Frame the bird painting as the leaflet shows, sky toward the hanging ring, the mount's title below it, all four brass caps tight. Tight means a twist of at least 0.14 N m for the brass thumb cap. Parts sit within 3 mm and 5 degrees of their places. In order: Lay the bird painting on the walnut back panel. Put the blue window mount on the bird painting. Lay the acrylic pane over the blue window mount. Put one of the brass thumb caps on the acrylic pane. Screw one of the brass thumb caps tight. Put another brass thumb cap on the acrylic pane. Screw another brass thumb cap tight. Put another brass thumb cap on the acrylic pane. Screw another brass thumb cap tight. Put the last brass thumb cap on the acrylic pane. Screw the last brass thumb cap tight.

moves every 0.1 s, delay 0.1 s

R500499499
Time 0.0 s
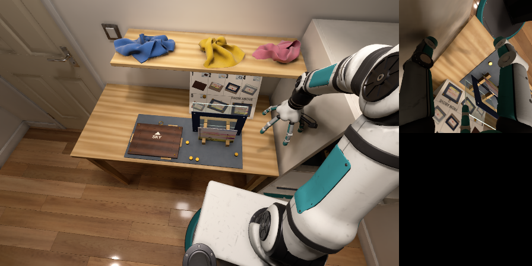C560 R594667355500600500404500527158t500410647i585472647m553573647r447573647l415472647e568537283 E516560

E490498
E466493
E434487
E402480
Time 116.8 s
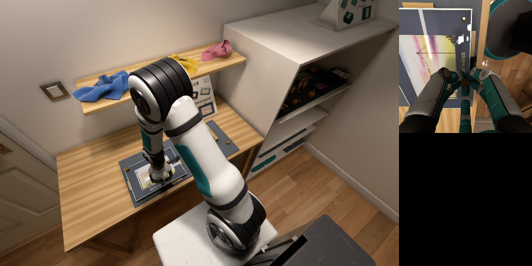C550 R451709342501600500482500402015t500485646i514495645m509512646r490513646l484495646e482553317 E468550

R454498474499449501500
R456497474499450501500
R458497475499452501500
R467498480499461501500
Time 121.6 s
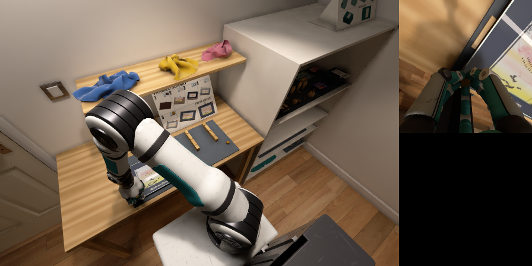C550 R424718327500600500600500499015t500486646i514495646m509512646r490513646l484495646e464564309 E468550

R501501500500521500500i491503495m491492494l512503493
hold
hold
Rt500507496i492502496m493494495r505491495l509503495
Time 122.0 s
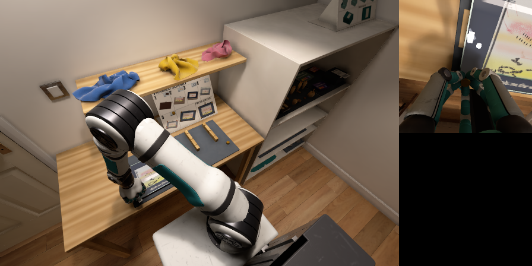C550 R424718328500600500598500481015t500486646i514496645m509513646r490513646l484495645e464564309 E468550

R502501499500498500500t500503499i497501499m497497499r502497499l504501499
R502501499500492500500t500499500i500499500m501500500r500501500l500500501
R502501499500483500500i501500500l499500500
R502501499500468500500m500500499r500500499
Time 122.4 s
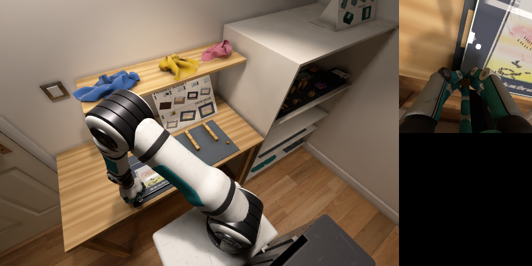C550 R424718327500600500600500494018t500484646i516496646m510514647r489514647l483494646e464564309 E468550

R502500499500455500500t500499500i501499500m500501500r500501500l499500499
R502499500500450500500t500497500i502499500m502502500r499502500l497499500
R502499500500449500500t500493500i505497500m504505500r497505500l495498500
R501499500500448500500t500493500m504505500
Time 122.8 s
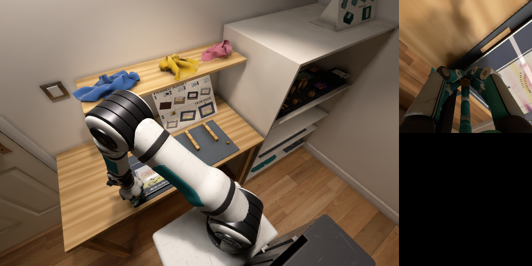C550 R425718327500600500578500562024t500480646i518495646m511516646r488516646l481493646e464564309 E468550

R501499499500448500500t500496500m502503500r499502500l497499501
R501498499500449500500l499500501
R501498500500449500500t500501500
R501499500500448500500
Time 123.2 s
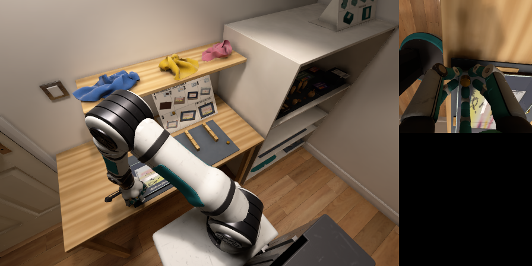C550 R425718327500600500510500599030t500476647i521493646m513519646r487518646l478493647e465563309 E468550

R501499500500448500500
R502498500500449500500
R502498500500449500500
R501499500499448500500
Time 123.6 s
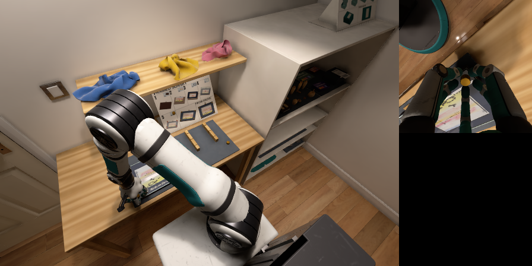C550 R425718327500600500436500577030t500477647i521493646m513519646r487518646l478493647e465563309 E468550

R501499500500448500500
R501499500500449500500
R501498499500449500500
R501498499500449500500
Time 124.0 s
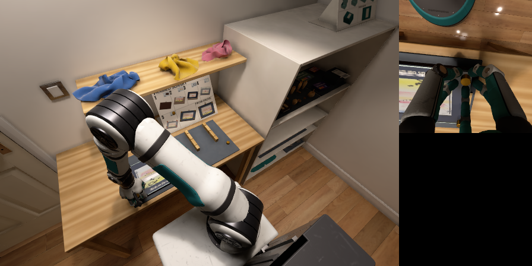C550 R425718327500600500400500509030t500477647i521493646m513519646r487518646l478493647e465563309 E468550

R501499500500448500500
R501499500500448500500
R501498500500449500500
R501498499500449500500
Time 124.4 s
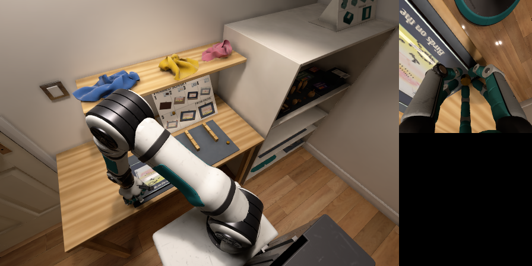C550 R425718327500600500418500443030t500477647i521493646m513519646r487518646l478493647e465563309 E468550

R501499500500449500500
R501499500500448500500
R502498500500448500500
R502498499500449501500
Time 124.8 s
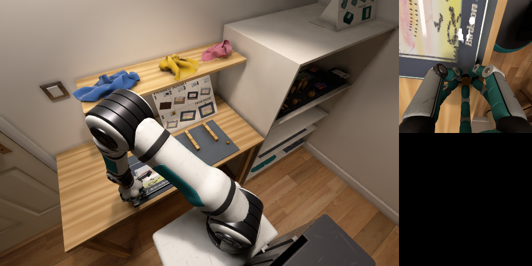C550 R425717327501600500493500400030t500477647i521493646m513519646r487518646l478493647e465563308 E468550

R501499499500449501500
R501499500500449500500
R501498500500449500500
R501498500500458500500
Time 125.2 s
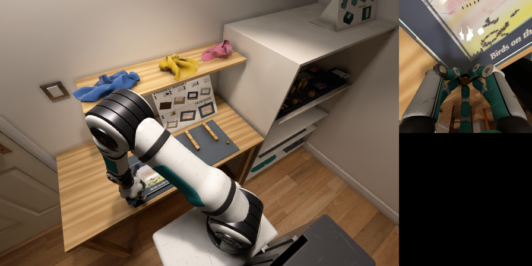C550 R425717327500600500565500424030t500477647i521493646m513519646r487518646l478493647e465563308 E468550

R501499500500479500500
hold
hold
hold
hold
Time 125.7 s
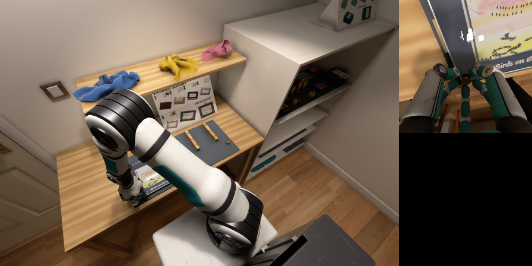C550 R424717327501600500578500438030t500477647i521493646m513519646r487518646l478493647e465563308 E468550

R502499500
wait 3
R502498499t500503500i498501500m499498500r502498500l503501500
Rt500505500i496501500m497496500r503496500l505502500
R501498500500501500500t500505500
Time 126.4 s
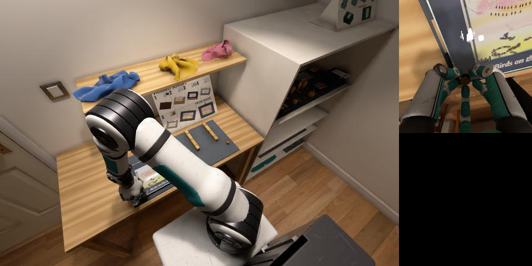C550 R425717327501600500578500438027t500479647i521493646m513518646r487517646l479493647e465562308 E468550

R501499500500503500500t500505500i496501500m497496500r503496500l505502500
R501499500500509500500t500505500i496502500m497496500r503496500l505502500
R501499499500517500500t500500499i496502500m497496500r503496500l501500500
R502500499500531501500t500499499i496502500m500499499r500500499
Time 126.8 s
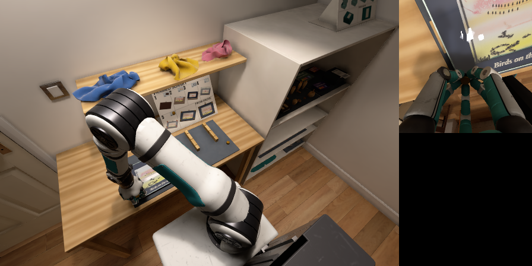C550 R425717327501600500571499430018t500483648i516495647m510514647r490514647l483495648e465562308 E468550

R502500500500545500500t500505498i497501498m497497497r502496497l506501497
R501500500500551500500t500509497i493502496m495494496r504492496l511503495
R501500500500551500500t500512495i489504493m492491494r507488493l516504492
R501499500500551500500t500510495l515503492
